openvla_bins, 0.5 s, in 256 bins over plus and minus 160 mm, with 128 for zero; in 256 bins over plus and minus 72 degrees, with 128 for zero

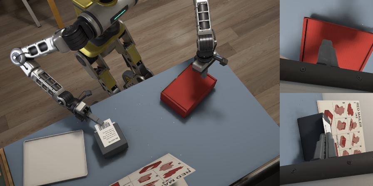R -178 138 1245, 83 52 -19, 5 -41 -91, 1. L 295 -81 1259, 16 57 81, -69 65 -32, 0. Base. Camera 1235, -4 -47 -88

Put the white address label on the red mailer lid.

129 127 123 128 128 128 0 128 128 128 128 128 128 0 128 128 128
